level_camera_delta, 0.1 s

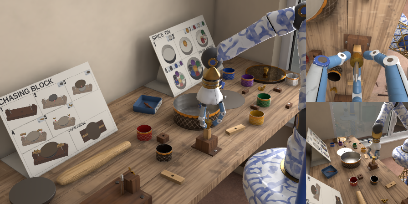R 190 823 1357, -1 100 0, 42 1 -91, 32, tips 0 -24 146, 21 12 146, -21 12 146. Base. Camera 941, -1 48 88, 100 1 0

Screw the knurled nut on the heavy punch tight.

R500500500500501500492t500504500i496498500m504498500 B500500500
